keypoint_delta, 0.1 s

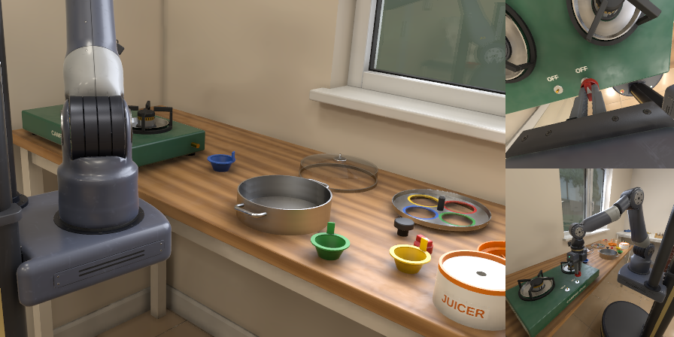R -406 359 1490, 0 100 0, 75 0 -66, 11. Base. Camera 1350, 2 33 94, 100 -5 0

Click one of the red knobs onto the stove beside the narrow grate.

R495506502507499493491499507 B500500500
